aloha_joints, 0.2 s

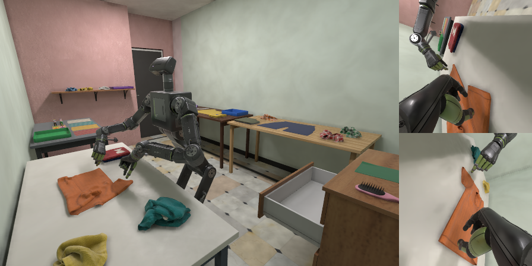R joints 22 48 -34 102 74 -53 -76, 481 -207 841, 48 -1 -87, 0 100 -1, 11, tips 15 28 124, 16 66 125, 6 43 73, -10 40 65, -21 39 59. L joints 25 47 -56 123 42 -50 -38, 382 84 842, 48 0 -87, 1 100 1, 17, tips 15 -24 125, 15 -69 125, 6 -44 74, -10 -40 66, -22 -39 59. Torso joints 457. Base. Camera 664 1154 1370, -59 -76 -27, -79 61 -2
[0.438, 0.814, -0.980, 2.151, 0.740, -0.864, -0.662, 0.17, 0.015, -0.024, 0.125, 0.015, -0.069, 0.125, 0.006, -0.044, 0.074, -0.010, -0.040, 0.066, -0.022, -0.039, 0.059, 0.387, 0.837, -0.591, 1.774, 1.295, -0.926, -1.322, 0.11, 0.015, 0.028, 0.124, 0.016, 0.066, 0.125, 0.006, 0.043, 0.073, -0.010, 0.040, 0.065, -0.021, 0.039, 0.059, 0.457, 0.000, 0.000, 0.000]

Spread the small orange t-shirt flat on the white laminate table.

[0.385, 0.811, -0.986, 2.146, 0.655, -0.813, -0.660, 0.18, 0.014, -0.023, 0.125, 0.015, -0.070, 0.126, 0.006, -0.044, 0.074, -0.010, -0.040, 0.066, -0.021, -0.039, 0.059, 0.341, 0.840, -0.591, 1.781, 1.270, -0.866, -1.351, 0.19, 0.015, 0.023, 0.125, 0.015, 0.070, 0.125, 0.006, 0.043, 0.074, -0.010, 0.040, 0.066, -0.021, 0.039, 0.060, 0.457, 0.000, 0.000, 0.000]
